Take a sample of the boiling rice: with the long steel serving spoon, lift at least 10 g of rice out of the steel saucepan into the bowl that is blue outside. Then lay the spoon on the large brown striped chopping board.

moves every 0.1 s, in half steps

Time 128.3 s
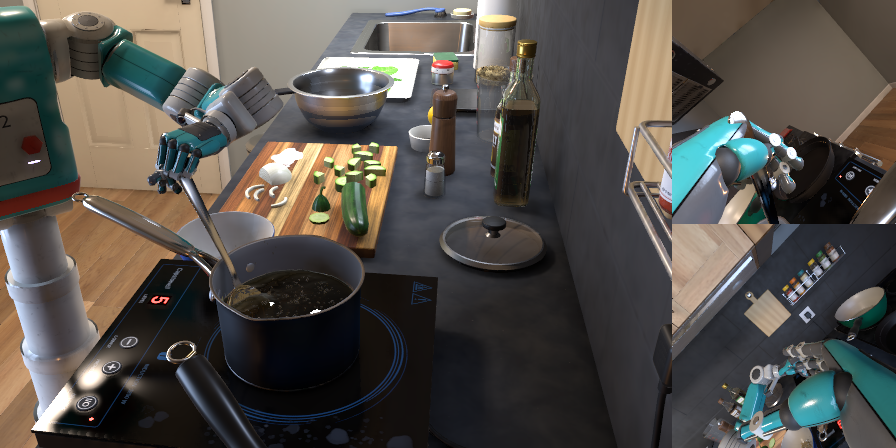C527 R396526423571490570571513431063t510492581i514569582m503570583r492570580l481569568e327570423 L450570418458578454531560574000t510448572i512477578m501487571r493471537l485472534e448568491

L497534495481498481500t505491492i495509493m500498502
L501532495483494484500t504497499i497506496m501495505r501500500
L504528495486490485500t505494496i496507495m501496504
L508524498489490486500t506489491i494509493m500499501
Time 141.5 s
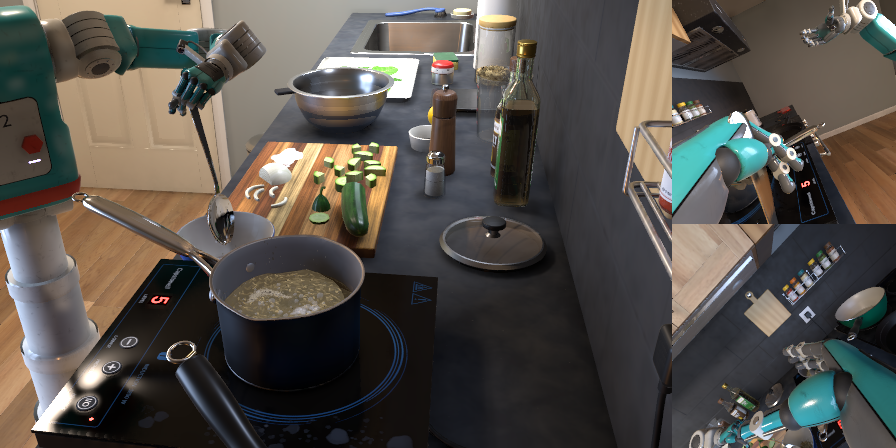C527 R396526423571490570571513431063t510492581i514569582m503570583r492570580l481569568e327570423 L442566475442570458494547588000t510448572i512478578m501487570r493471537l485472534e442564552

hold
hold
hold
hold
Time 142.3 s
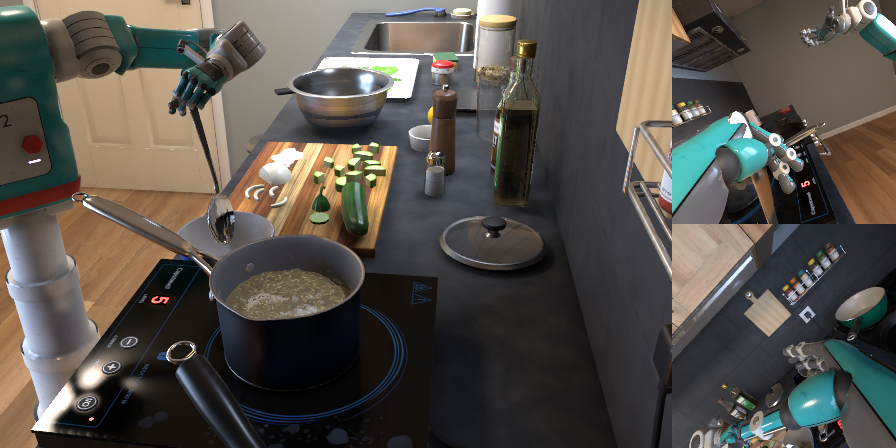C527 R396526423571490570571513431063t510492581i514569582m503570583r492570580l481569568e327570423 L442566475442570458494547588000t510448572i512478577m501487570r493471537l485472534e442564552

hold
hold
Li494510492
hold
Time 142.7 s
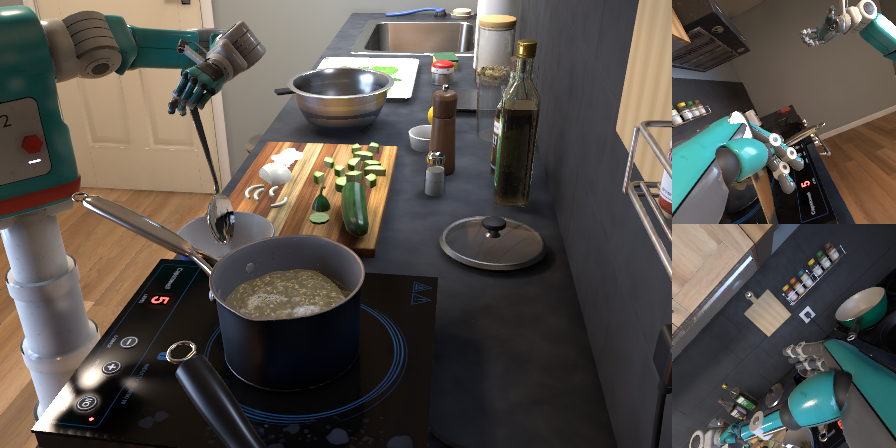C527 R396526423571490570571513431063t510492581i514569582m503570583r492570580l481569568e327570423 L442566475442570458494547588000t510448572i512477578m501487570r493471537l485472534e442564552

hold
hold
hold
hold
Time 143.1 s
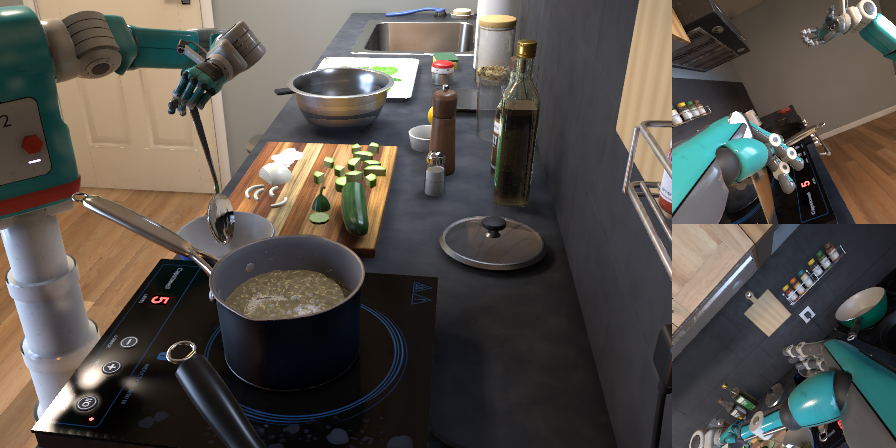C527 R396526423571490570571513431063t510492581i514569582m503570583r492570580l481569568e327570423 L442566475442570458494547588000t510448572i512477578m501487570r493471537l485472534e442564552

hold
hold
hold
hold
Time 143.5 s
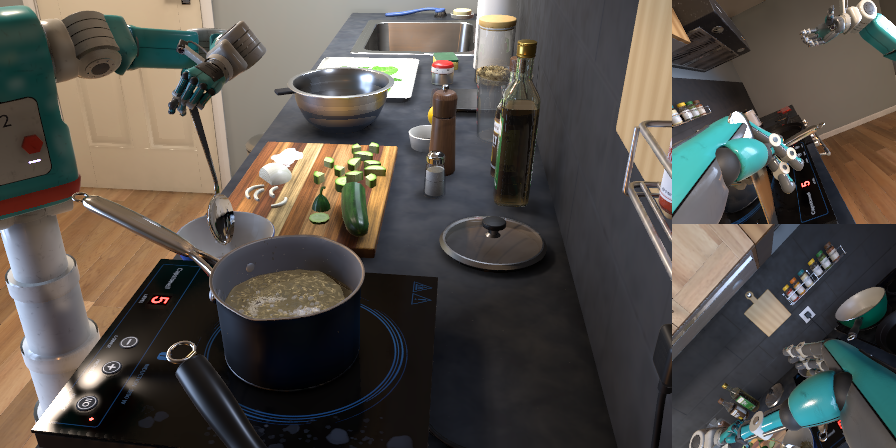C527 R396526423571490570571513431063t510492581i514569582m503570583r492570580l481569568e327570423 L442566475442570458494547588000t510448572i512477578m501487570r493471537l485472534e442564552

hold
hold
hold
hold
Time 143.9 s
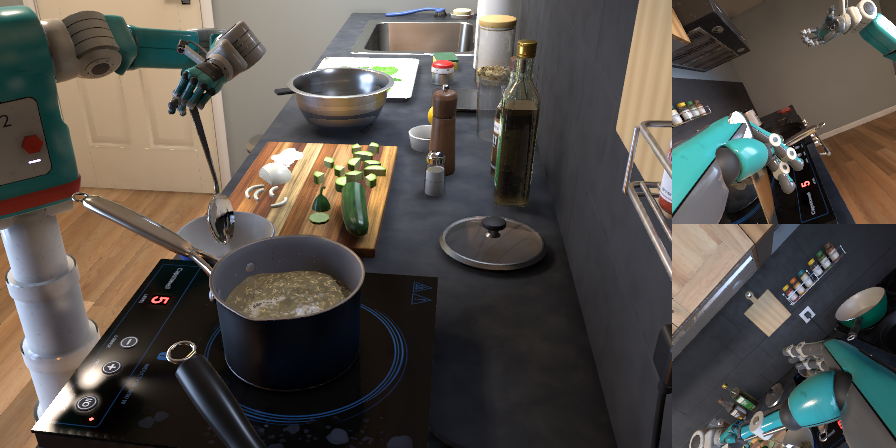C527 R396526423571490570571513431063t510492581i514569582m503570583r492570580l481569568e327570423 L442566475442570458494547588000t510448572i512478578m501487570r493471537l485472534e442564552

hold
L484498517491506489500
L472500536478514479500
L461508559461524463500e448556522
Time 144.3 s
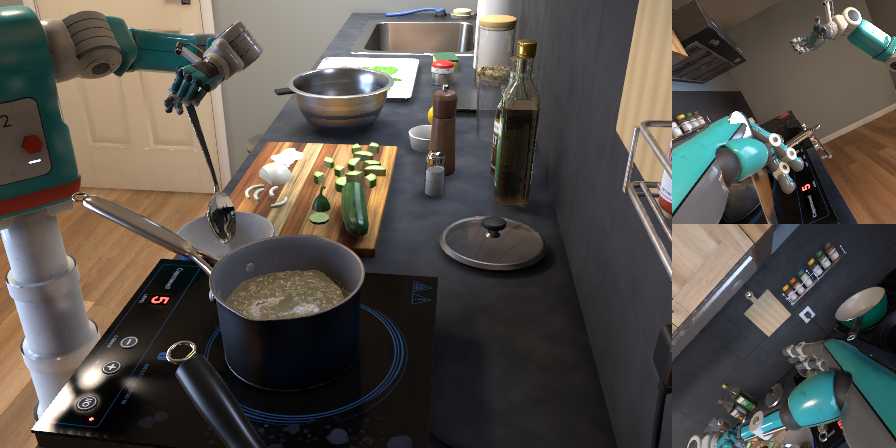C527 R396526423571490570571513431063t510492581i514569582m503570583r492570580l481569568e327570423 L439566479445571456502554584000t510448572i512478578m501487570r493471537l485472534e439568554

L452516571448530450500e428570520
L456524558445528440500e430572505
L466528528445520437500e444564489
L479530485449510440500e469552477
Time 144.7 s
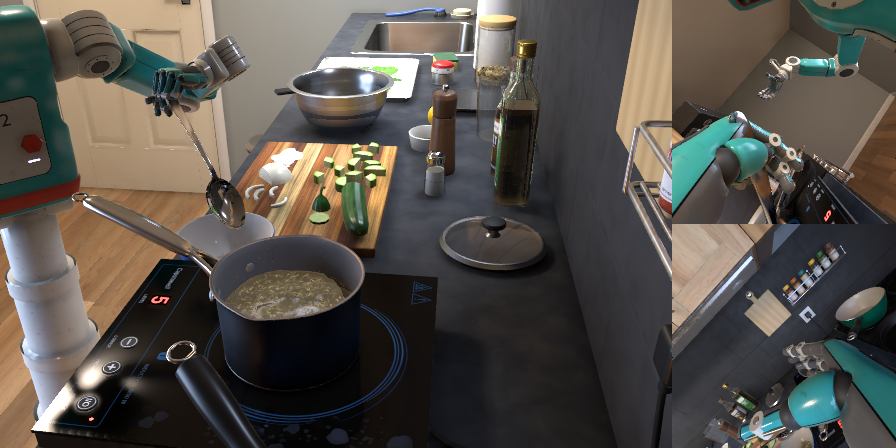C527 R396526424571490570571513431063t510492581i514569582m503570583r492570580l481569568e327570423 L431571489465568436543572554000t510448572i512478578m501487570r493471537l485472534e424583556

L489526448454500444500e492542467
L501514422463492455500
L511500407474488469500
L518486395487484482500
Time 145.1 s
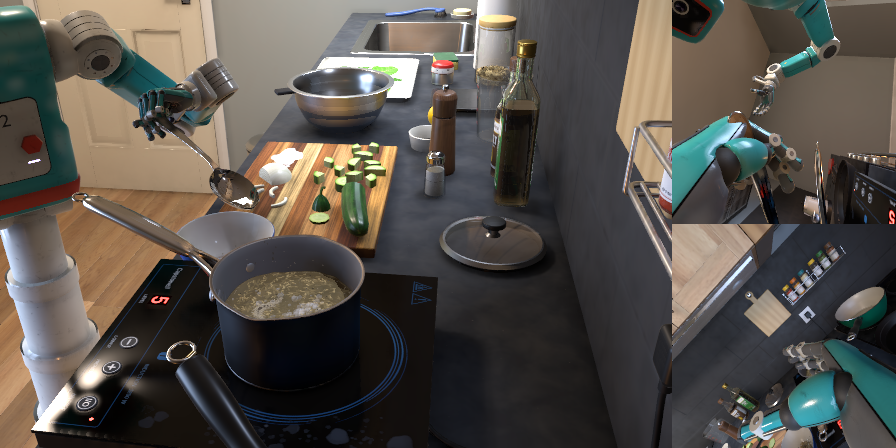C527 R396526423571490570571513431063t510492581i514569582m503570583r492570580l481569568e327570423 L432574473489556418565567536000t510448572i512478577m501487570r493471537l485472534e427590547

L519478390496482493500
L520474391500482500500
L521474400503482505500i495509493
L524474413507484512500
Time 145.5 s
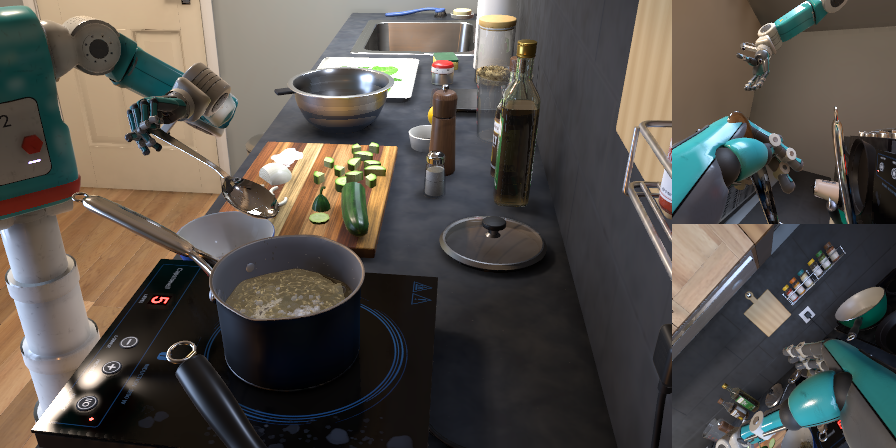C527 R396526423571490570571513431063t510492581i514569582m503570583r492570580l481569568e327570423 L437570449500555417561566544000t510448572i512478578m501487570r493471537l485472534e444584533

L524476424512486516500
L525480433514486519500i494510492
L525482440513488518500
L517486459510492513500
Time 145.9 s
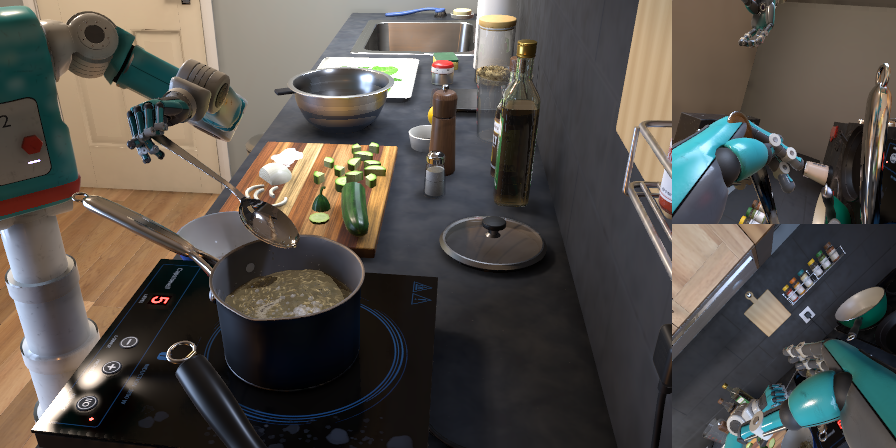C527 R396526423571490570571513431063t510492581i514569582m503570583r492570580l481569568e327570423 L442566434499563423548568555000t510448572i512477578m501487570r493471537l485472534e449580517

L510490478505496509500
L505494492502498503500
L500498500
hold
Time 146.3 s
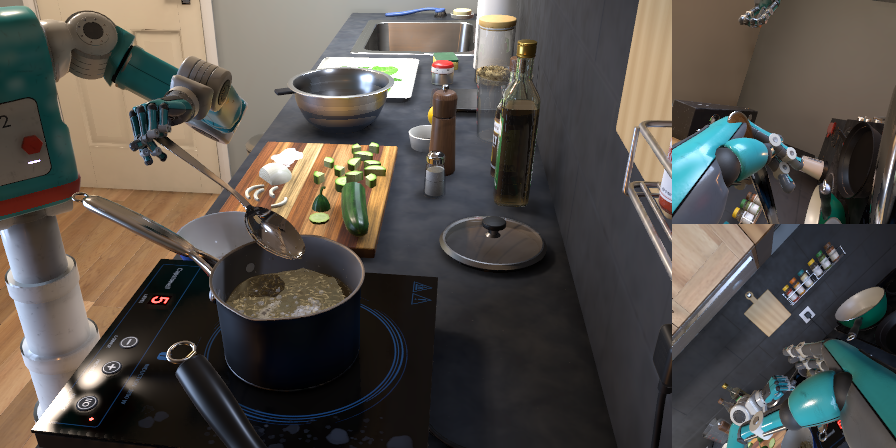C527 R396526423571490570571513431063t510492581i514569582m503570583r492570580l481569568e327570423 L444565430498565424544568558000t510448572i512477578m501487570r493471537l485472534e449579513

hold
hold
hold
L499498503
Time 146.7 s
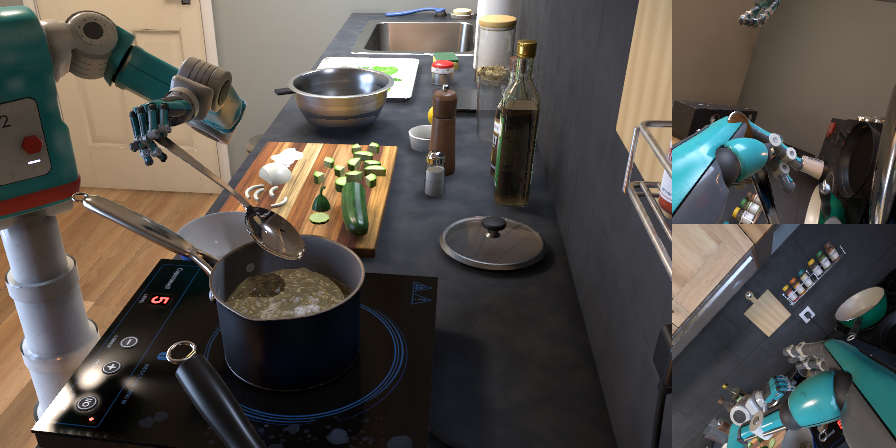C527 R396526423571490570571513431063t510492581i514569582m503570583r492570580l481569568e327570423 L444565430498565424544568558000t510448572i512477578m501487570r493471537l485472534e449579513

L500498504
hold
hold
hold
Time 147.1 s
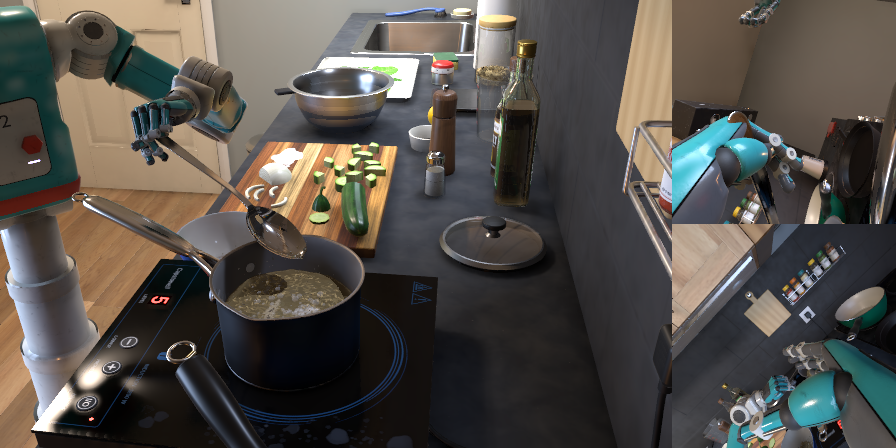C527 R396526423571490570571513431063t510492581i514569582m503570583r492570580l481569568e327570423 L444565430499565424544568558000t510448572i512478578m501487570r493471537l485472534e450579513

L509490499508500514500
L523480495520500530500
L533478489526500538500
L538482486528500542500
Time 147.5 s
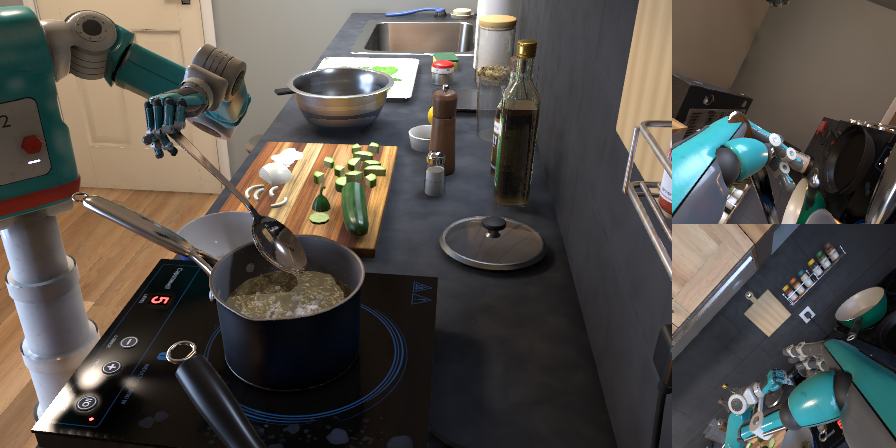C527 R396526423571490570571513431063t510492581i514569582m503570583r492570580l481569568e327570423 L448562429486573433532567567000t510448572i512478578m501487570r493471537l485472534e451575508

L540490485526500538500
L538500486523500533500
L530512491519500528500
L520522495514500519500
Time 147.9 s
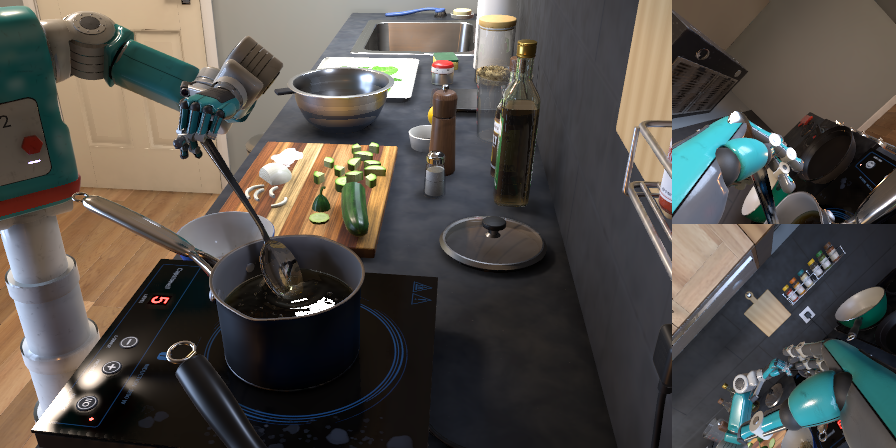C527 R396526423571490570571513431063t510492581i514569582m503570583r492570580l481569568e327570423 L456563426465577447515560578000t510448572i512478578m501487570r493471537l485472534e451570500

L513526499
L507526503499498498500
L501526509493498488500
L497528511489498481500
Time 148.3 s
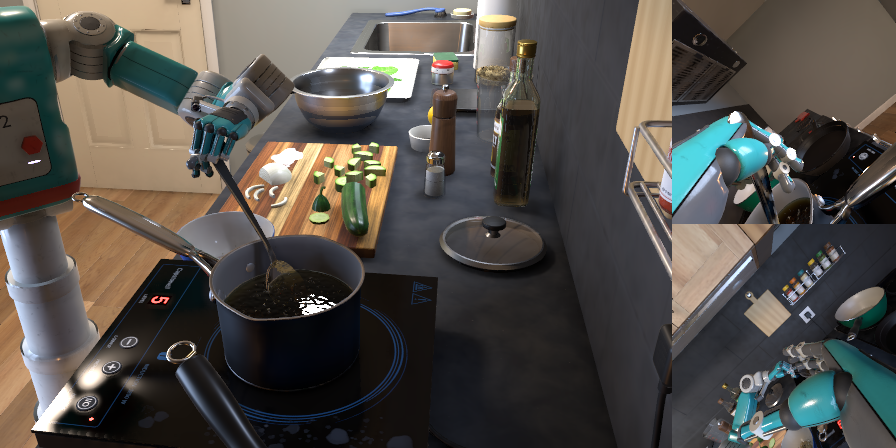C527 R396526423571490570571513431063t510492581i514569582m503570583r492570580l481569568e327570423 L458569426465577447514560579000t510448572i512478577m501487570r493471537l485472534e451572501

L499528505487498482500
L503526498487498482500i495509493
L506524494490500483500
L504524495492502486500
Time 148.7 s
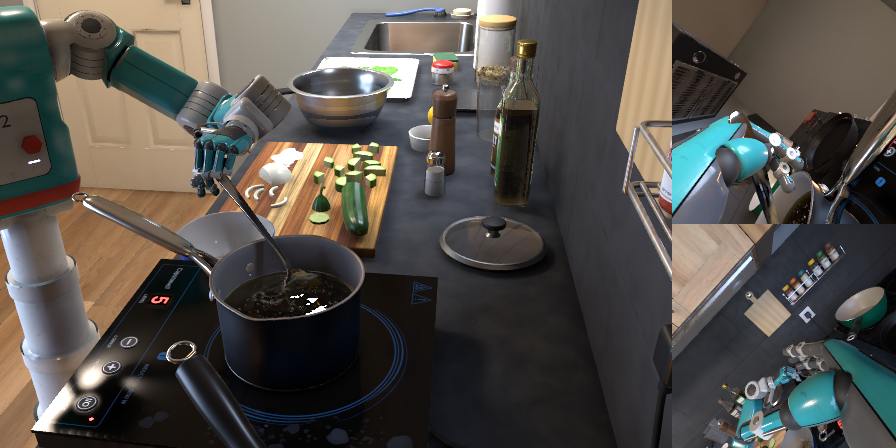C527 R396526423571490570571513431063t510492581i514569582m503570583r492570580l481569568e327570423 L460575425476576440522565573000t510448572i512477578m501487570r492471537l485472534e449576502

L502520496491504489500i494510492
L499518498491506489500t505491493i495509493m501498503
L489514505490508487500t506489490i494510492m500499502
L477510509491506485500t506488489m500499501
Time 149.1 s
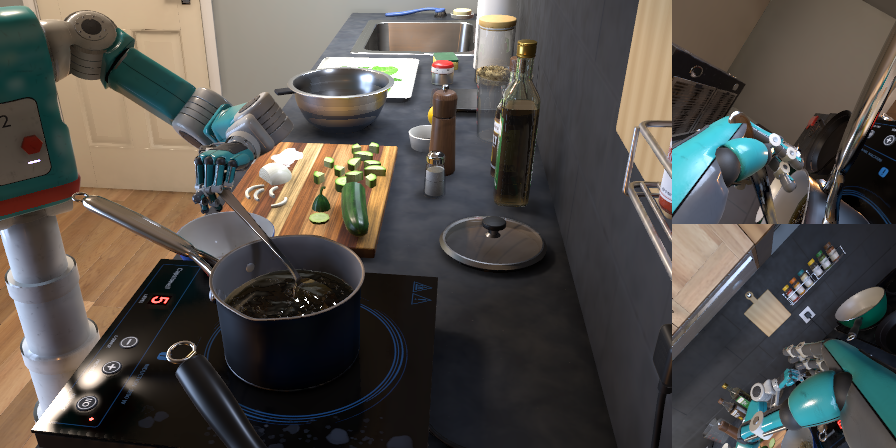C527 R396526423571489570571513431063t510492581i514569582m503570583r492570580l481569568e327570423 L459579424480574435531567567000t509449572i512477578m501487571r492471536l485472534e447579501

L460502515491500485500t506490491i495509493m500498501
L448490518491498489500t506489491i494509493m500499501
L457470514500498504500t506488490i494510492m500499501
L473452505514496519500t507488489
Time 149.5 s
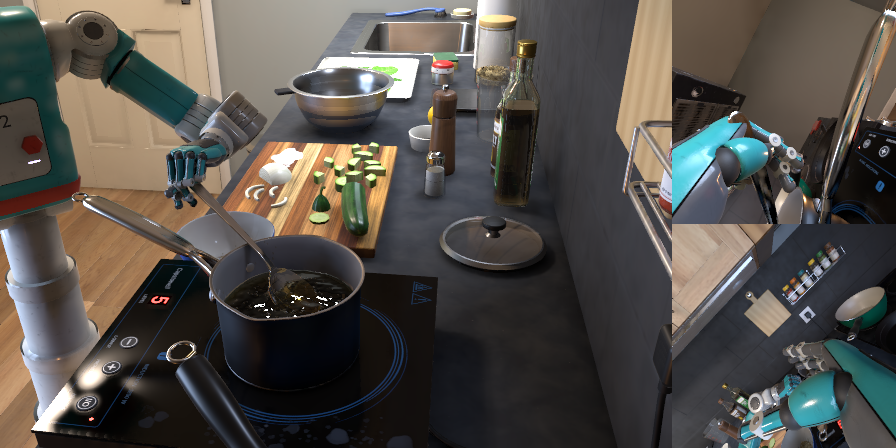C527 R396526423571490570571513431063t510492581i514569582m503570583r492570580l481569568e327570423 L451577427485572432535568565000t509449573i513477578m501487571r493471537l485472534e447582507

L485446498519496528500t508487487
L492450495520496530500
L505462490522498531500t507488489
L520474483522500531500t506490491
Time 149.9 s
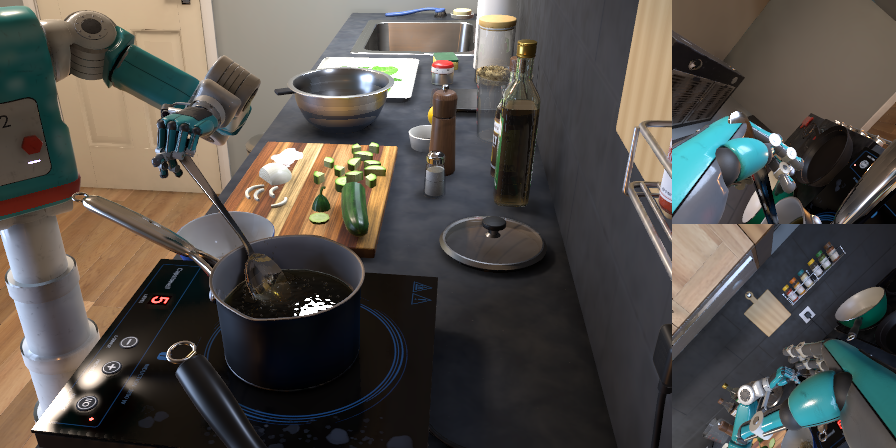C527 R396526423571489570571513431063t510492581i514569582m503570583r492570580l481569568e327570423 L450567425470577444518562576000t510448571i512477578m501487571r493471537l485472534e450575503

L526490484516500523500
L520504490508500514500
L504516500498500497500t506489490
L494526509489500481500
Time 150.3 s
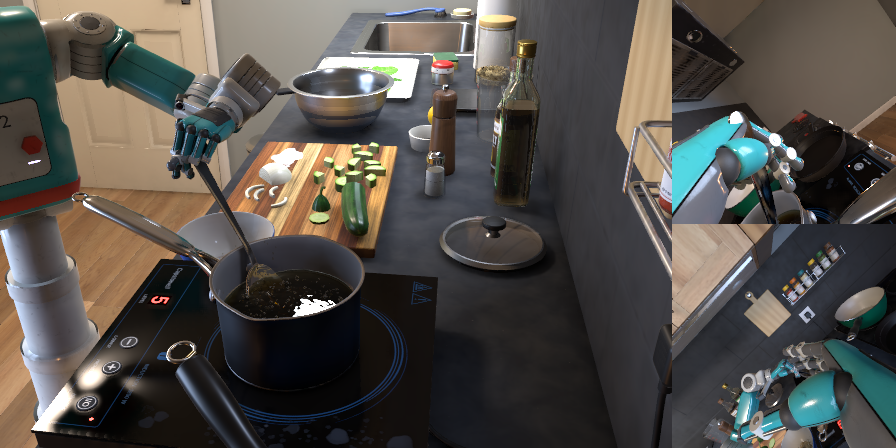C527 R396526423571489570571513431063t510492581i514569582m503570583r492570580l481569568e327570423 L454567422462577449512559580000t510448571i512477578m501487571r493471537l485472534e450572498

L495532510484498477500
L499532505485498479500
L504530502486500481500t505495496i496507495m501496503
L509530499489500481500t505496498i496506496m501496504
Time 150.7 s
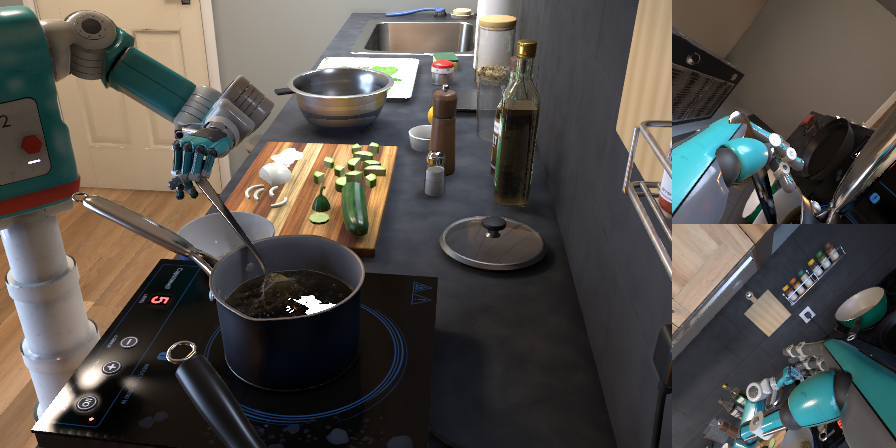C527 R396526423571490570571513431063t510492581i514569582m503570583r492570580l481569568e327570423 L454574423475576440522565573000t510448572i512477578m501487571r492471537l485472534e448578502

L510528496490500483500t505493494i495508494m500497502
L509526495489500486500t505494496i495508494m500497503
L510524496490500487500t506490492i494510493m500498502
L508524498492500486500t506488489i494510492m501499501
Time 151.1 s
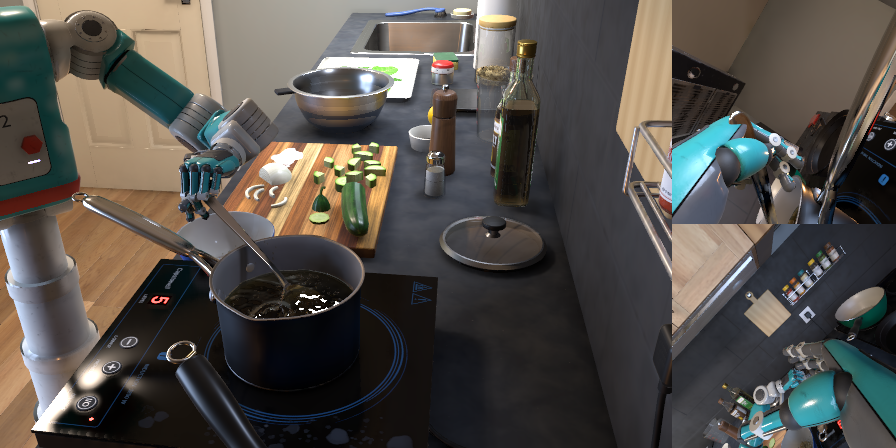C527 R396526423571489570571513431063t510492581i514569582m503570583r492570580l481569568e327570423 L457580421484574434530567568000t509450573i513476579m501486572r492471537l485472534e446581501

L508522498492500486500t507486486i493511491m500500499
L505520497493500488500t508486487i492512490
L502514499494500490500t507488489i494510492m500499501
L501508502494500494500t507489490
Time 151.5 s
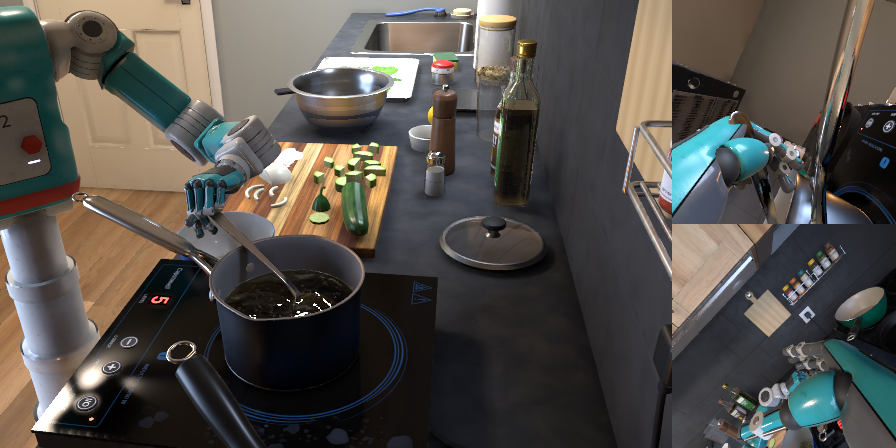C527 R396526423571489570571513431063t510492581i514569582m503570583r492570580l481569568e327570423 L458585420490571430536568564000t509448572i512478578m501487570r493471537l485472534e444583500

L498502504494500494500t507491492i495508494m501498503
L494500506496500493500t505497499i497505497m501495505
L491500508495500491500
L491500508494500490500t505492494i495509494m500498502
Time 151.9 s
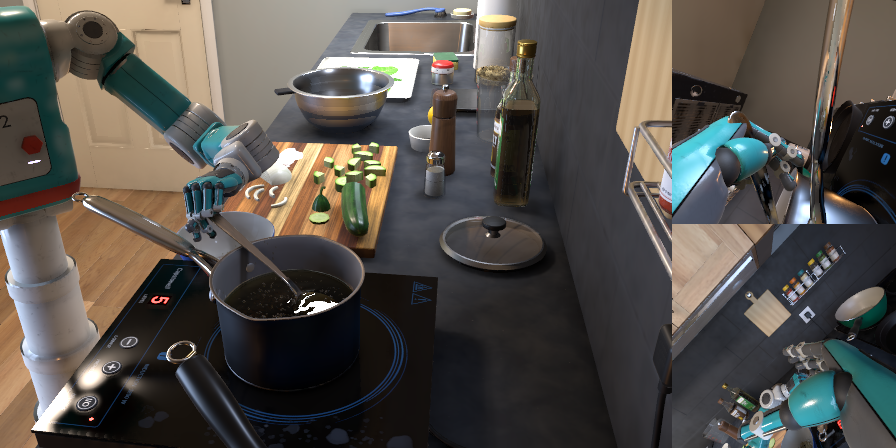C527 R396526423571489570571513431063t510492581i514569582m503570583r492570580l481569568e327570423 L458585421494568427540569561000t509452575i514474580m501486572r493471537l485472534e443584501

L489502509493500488500t508484485i493512491m500499500
L489502509491500489500t509482481i491514489m500501499
L489504509490500487500t508485485
L491504508492500486500t507488489i493511491
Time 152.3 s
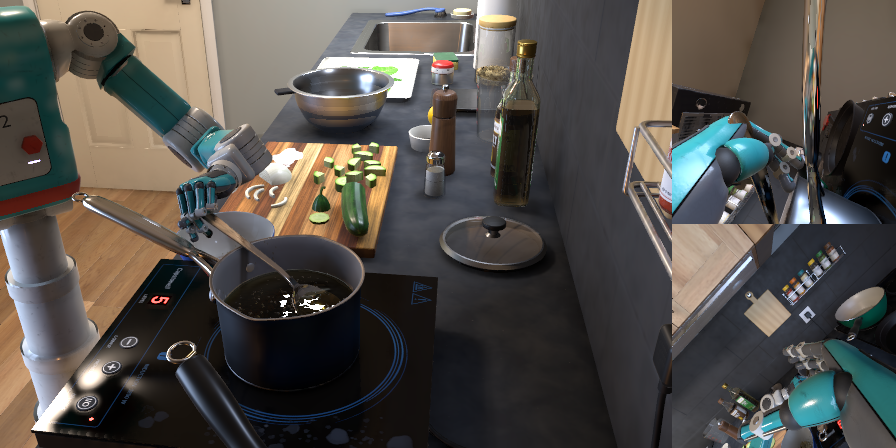C527 R396526423571490570571513431063t510492581i514569582m503570583r492570580l481569568e327570423 L456586422499564423545569557000t509448571i513477578m501487571r493471537l485472534e442587504

L491504508492500486500t507490492m500499501
L491504508492500486500t507489490
L493500507490500487500
L494500506491500489500t507487488
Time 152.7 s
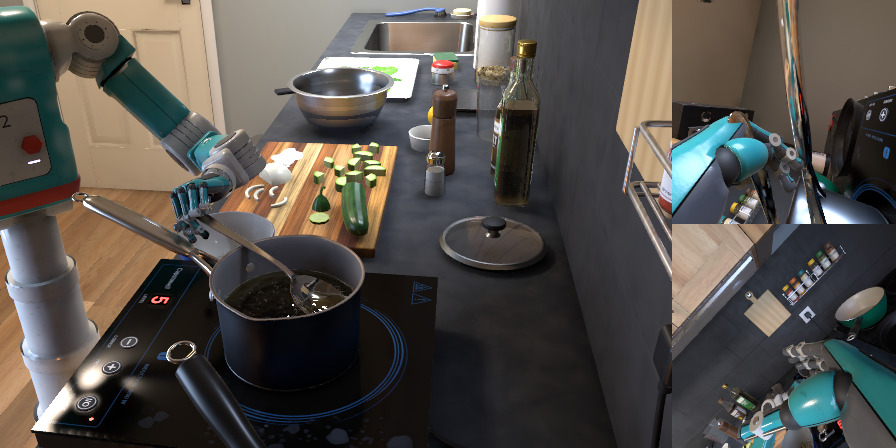C527 R396526423571489570571513431063t510492581i514569582m503570583r492570580l481569568e327570423 L455587423505559419552567553000t509449572i512478578m501487571r493471537l485472534e440589505

L493498507493500488500t507488489i495509493m500499500
L493494507494500490500
L491484508496500493500e506496506
L487476510497500495500i494510492e510492508
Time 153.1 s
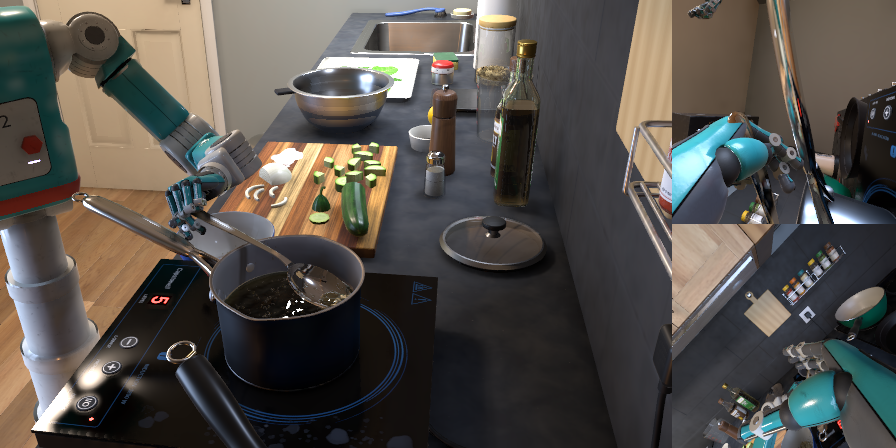C527 R396526423571489570571513431063t510492581i514569582m503570583r492570580l481569568e327570423 L454586423509555417556566550000t510448572i512477578m501488570r493471537l485472534e440590507

L484474512m500499502
L480474513498500497500
L475474513498500497500
L473474514498500497500m500499500
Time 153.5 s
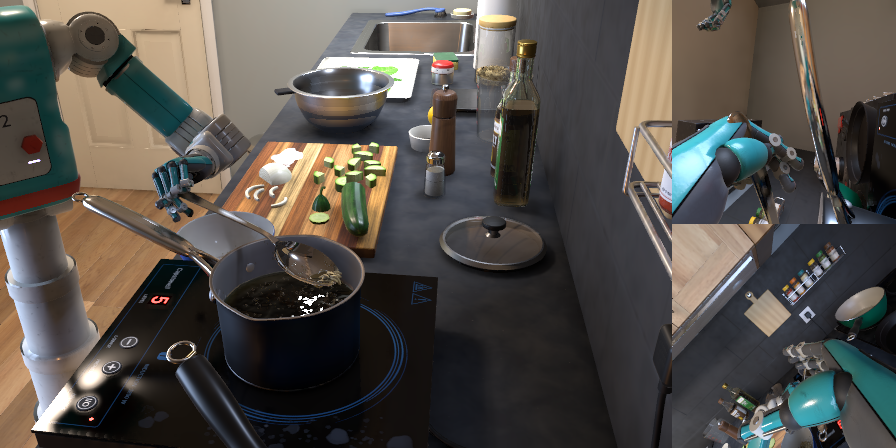C527 R396526423571490570571513431063t510492581i514569582m503570583r492570580l481569568e327570423 L450580426510553416558566549000t510448572i512477578m501487571r493471537l485472534e441589510

L477480512498500497500
L482488509495500496500
L484500508492500491500
L484510508490500483500m500499502
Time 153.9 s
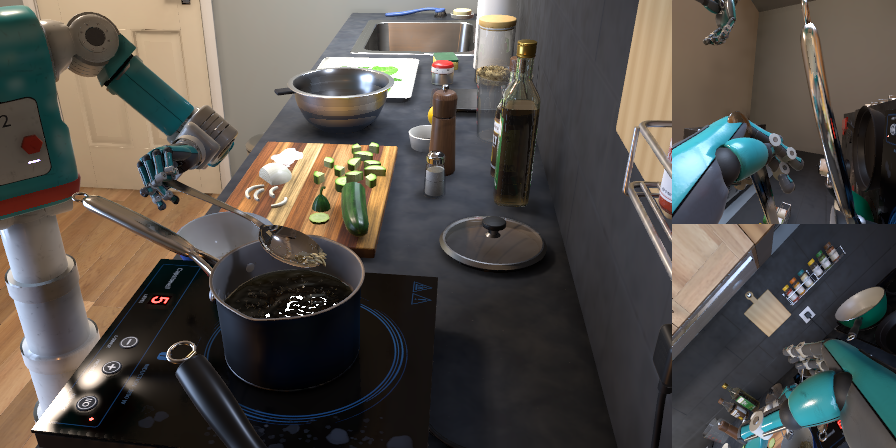C527 R396526423571489570571513431063t510492581i514569582m503570583r492570580l481569568e327570423 L446578427512550414560565547000t510448572i512477578m501488570r493471537l485472534e441590513

L485514507489500481500
L490514506488500484500
L494508506494500490500
Lm500499500
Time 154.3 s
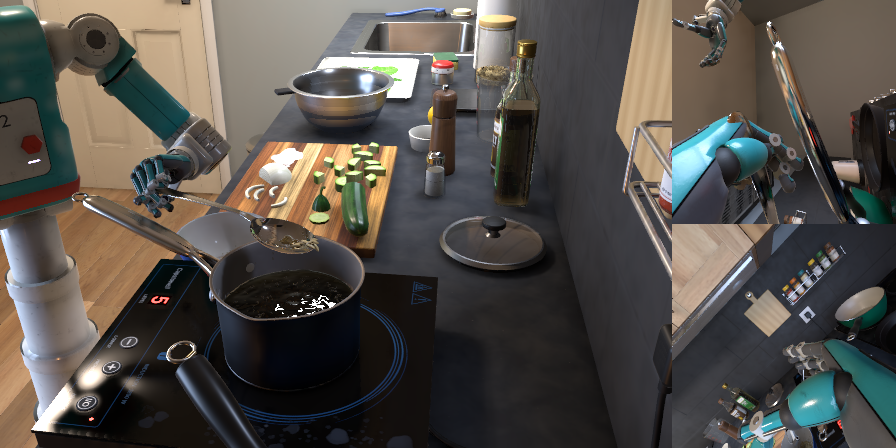C527 R396526423571489570571513431063t510492581i514569582m503570583r492570580l481569568e327570423 L444581428517542411567561542000t510448572i512478578m501487571r493471537l485472534e438593514

L498500501499500498500
hold
hold
Lm500499502
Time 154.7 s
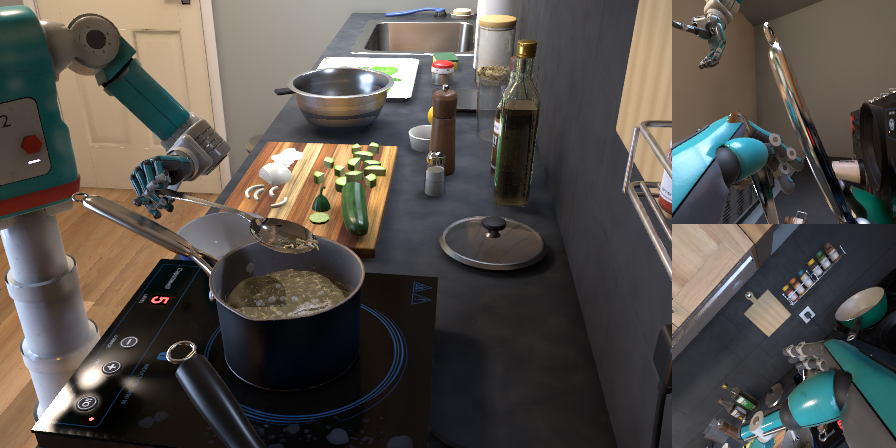C527 R396526423571489570571513431063t510492581i514569582m503570583r492570580l481569568e327570423 L444581428518542411567561542000t510448572i512478578m501488570r493471537l485472534e438593514

hold
hold
Lm500499500
hold
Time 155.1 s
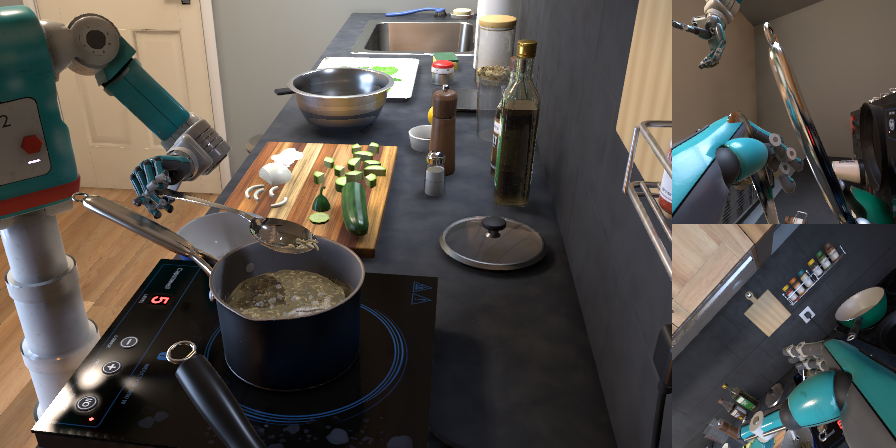C527 R396526423571489570571513431063t510492581i514569582m503570583r492570580l481569568e327570423 L444581428518542411567561542000t510448572i512478578m501487571r493471537l485472534e438593514

hold
hold
Lm501499502
hold
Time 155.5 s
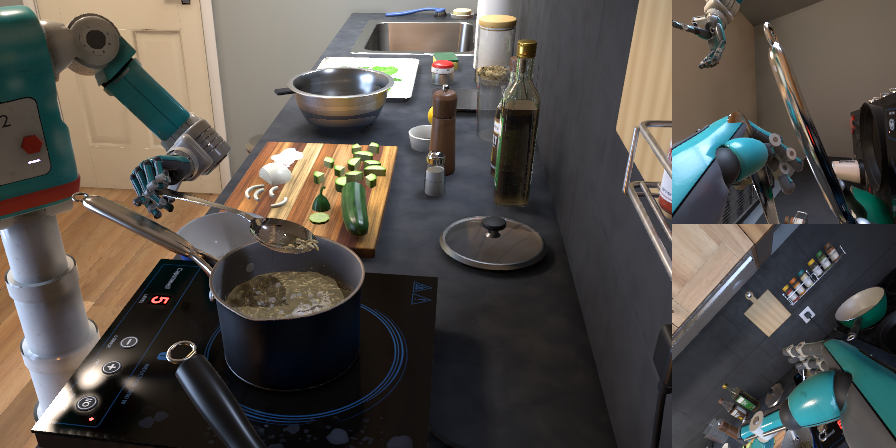C527 R396526423571489570571513431063t510492581i514569582m503570583r492570580l481569568e327570423 L444581428518542411567561542000t510448572i512478577m501488570r493471537l485472534e438593514

hold
Li495509493m500499500
hold
hold
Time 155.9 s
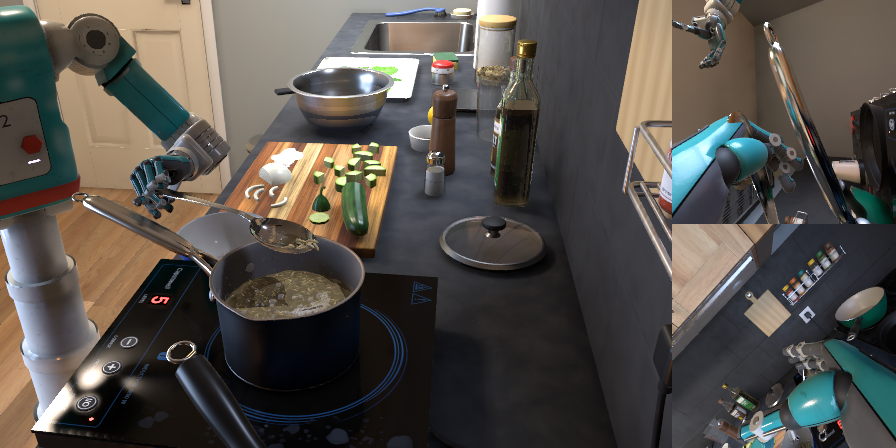C527 R396526423571489570571513431063t510492581i514569582m503570583r492570580l481569568e327570423 L444581428518542411567561542000t510448572i512477578m501488570r493471537l485472534e438593514

Li494510492
Lm500499502
hold
hold
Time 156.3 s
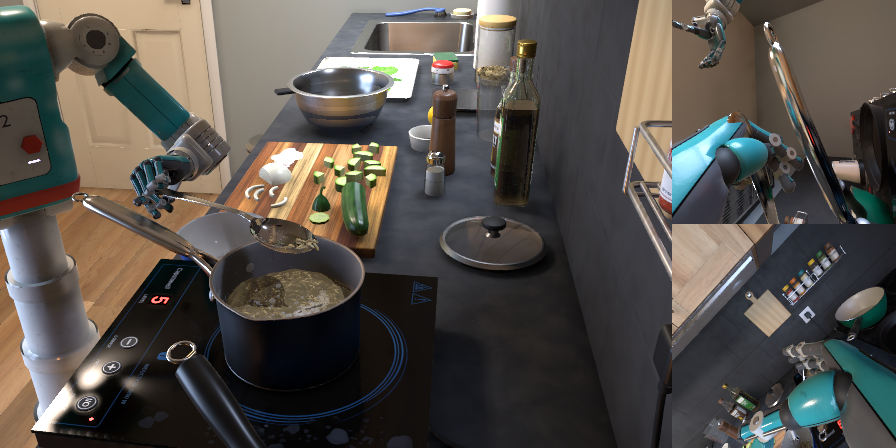C527 R396526423571489570571513431063t510492581i514569582m503570583r492570580l481569568e327570423 L444581428518542411567561542000t510448572i512477578m501487571r493471537l485472534e438593514

Lm500499500
hold
hold
hold
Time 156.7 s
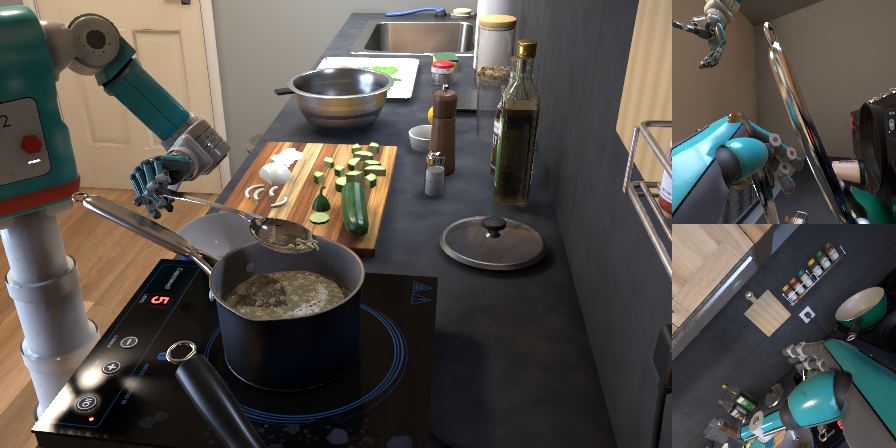C527 R396526423571489570571513431063t510492581i514569582m503570583r492570580l481569568e327570423 L444581428518542411567561542000t510448572i512477578m501488570r493471537l485472534e438593514

Lm500498502
hold
hold
hold
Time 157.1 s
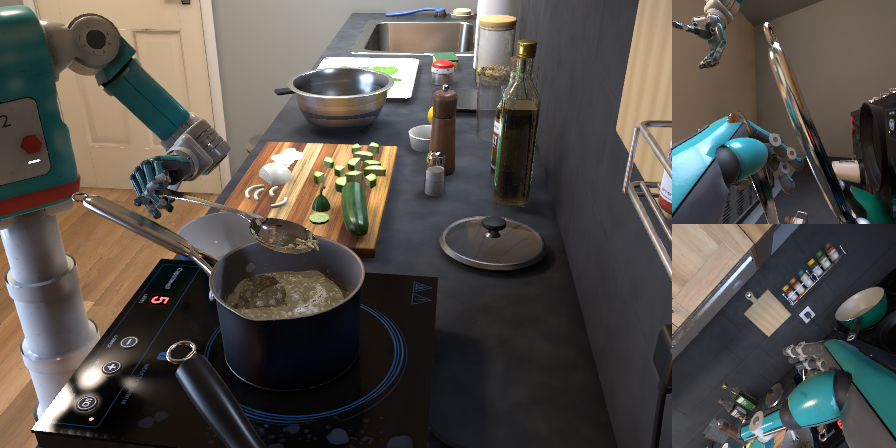C527 R396526423571489570571513431063t510492581i514569582m503570583r492570580l481569568e327570423 L444581428518542411567561542000t510448572i512478578m501487570r493471537l485472534e438593514

hold
hold
hold
hold
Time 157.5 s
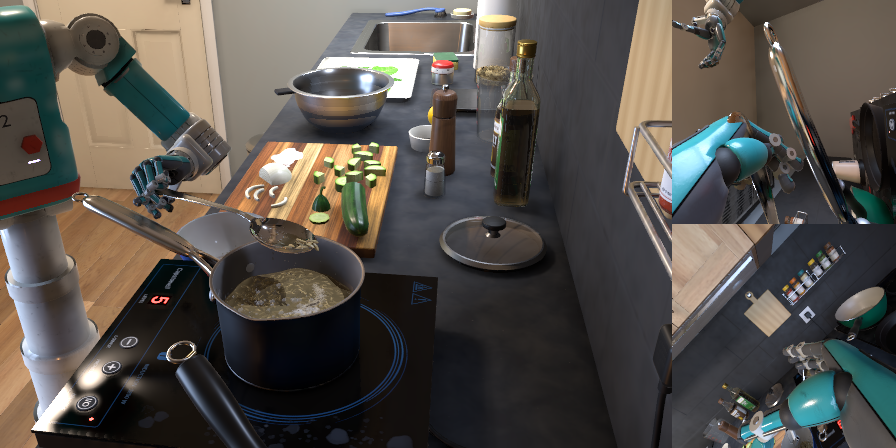C527 R396526423571489570571513431063t510492581i514569582m503570583r492570580l481569568e327570423 L444581428518542411567561542000t510448572i512478578m501487570r493471537l485472534e438593514

hold
hold
L497498511498504497500
L496500521495508491500
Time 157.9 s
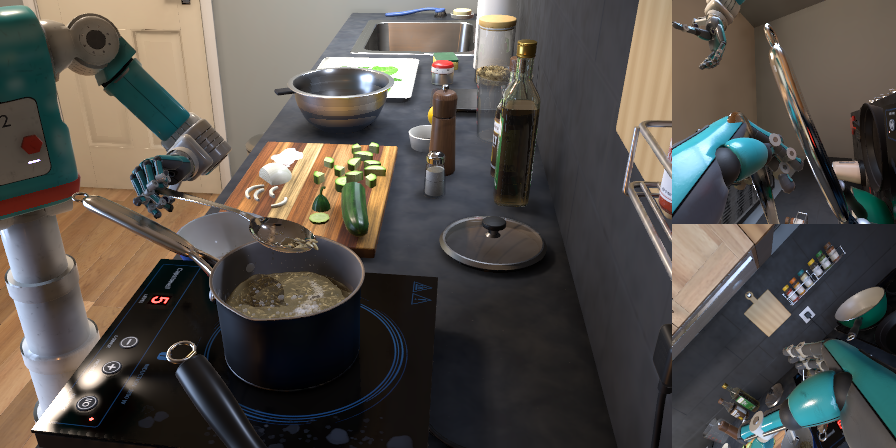C527 R396526423571489570571513431063t510492581i514569582m503570583r492570580l481569568e327570423 L444581428517542411568561541000t510448572i512478578m501487570r493471537l485472534e438593515

L496502535490512487500
L494504551489514486500
L489502570491516489500
L486500584496518493500
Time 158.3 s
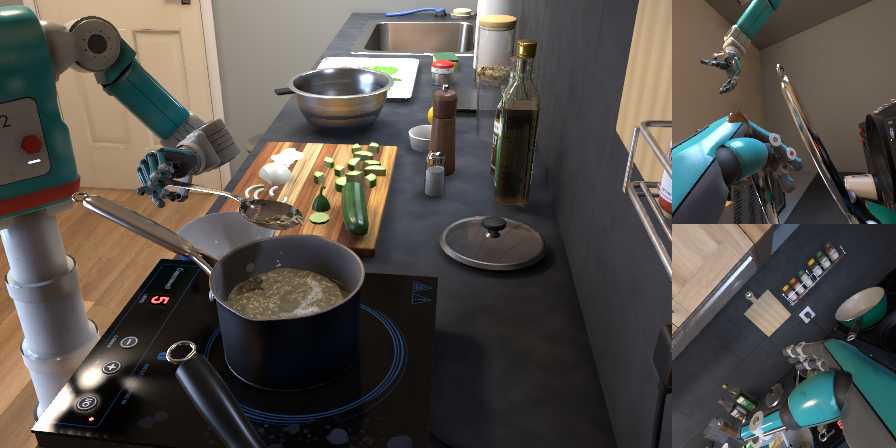C527 R396526423571489570571513431063t510492581i514569582m503570583r492570580l481569568e327570423 L442582439511534407577557530000t510448572i512478577m501487570r493471537l485472534e435595523

L483500595499518498500
L480500601501516502500
L478504602504516502500
L477512601504514502500
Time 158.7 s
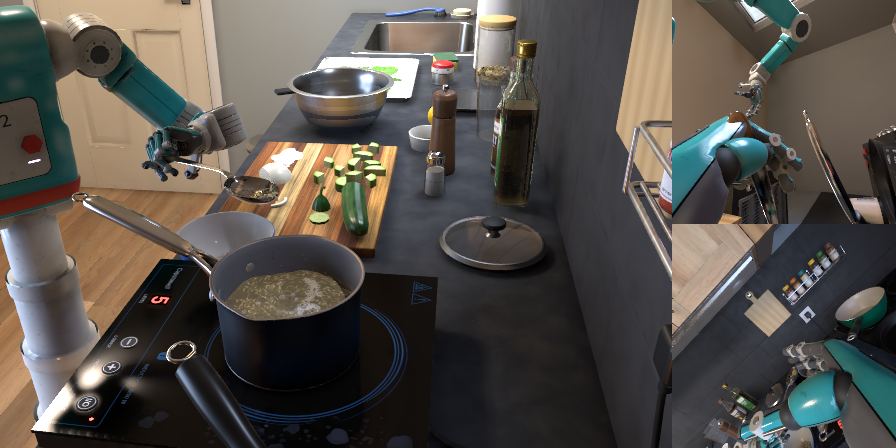C527 R396526423571490570571513431063t510492581i514569582m503570583r492570580l481569568e327570423 L438582460499535406580557521000t510448572i512478577m501487570r493471537l485472534e430593539

L473524598504512502500m500499501e448490565
L470534596504510502500i495509493e440488560
L470540596505508504500e435486551
L468542597505508504500e434484542
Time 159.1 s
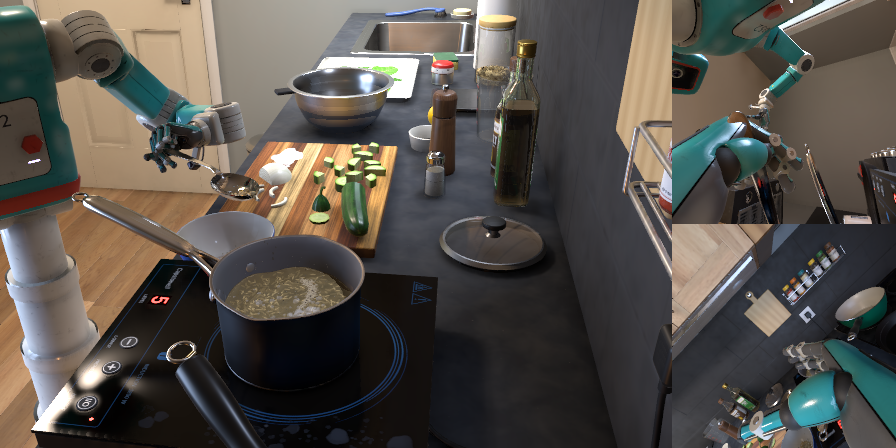C527 R396526423571490570571513431063t510492581i514569582m503570583r492570580l481569568e327570423 L432589481492538408580558517000t510448572i512477578m501487570r493471537l485472534e416591552

L467542595505508504500i494510492e439480538
L469540591505508504500e447476532
L472528585510508508500e461470528
L474510572517506516500e471468525
